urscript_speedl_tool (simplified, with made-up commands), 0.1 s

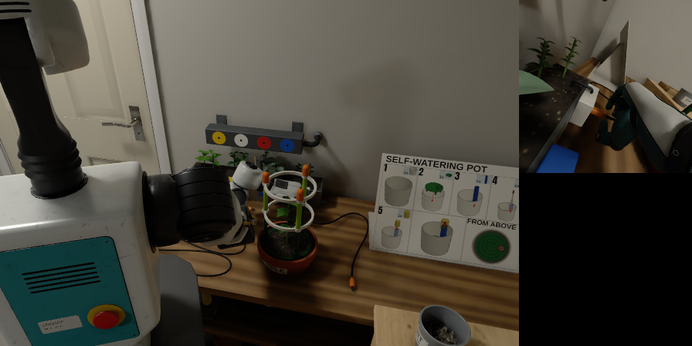R 137 769 993, 44 89 8, 88 -41 -25, 12, tips 17 28 106, 17 66 108, 7 43 74, -10 40 66, -22 40 59. Base. Camera 823, 0 54 84, 100 0 0

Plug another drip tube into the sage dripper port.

speedl(in_tool([-0.028, 0.019, -0.101, 0.05, 0.06, -0.06]), a=5)
rq_move(206)
set_thumb([0.000, 0.000, 0.000])
set_index([0.000, 0.000, 0.000])
set_middle([0.000, 0.000, 0.000])
set_ring([0.000, 0.000, 0.000])
set_little([0.000, 0.000, 0.000])
set_base([0.000, 0.000, 0.00])
